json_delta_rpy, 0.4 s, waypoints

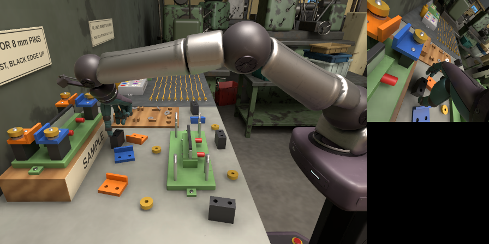R 702 -123 72, 0 0 -100, -17 -99 0, 66, tips 15 6 124, 24 87 125, 6 88 125, -10 40 66, -21 39 60. Base. Camera 502 531 408, -3 -90 -44, -100 2 1

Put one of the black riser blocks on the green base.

{"arm": {"position": {"x": -0.4, "y": -0.2, "z": -32.4}, "rotation": {"roll": 0.0, "pitch": 0.2, "yaw": 0.0}, "thumb": {"thumb_x": 0.0, "thumb_y": 0.2, "thumb_z": -0.1}, "middle": {"middle_x": 0.0, "middle_y": -0.1, "middle_z": 0.0}, "ring": {"ring_x": -0.1, "ring_y": -0.1, "ring_z": 0.7}, "little": {"little_x": 0.3, "little_y": -0.8, "little_z": 0.1}}, "base": {"forward": -0.1, "left": 0.0, "turn_left": 0.0}}
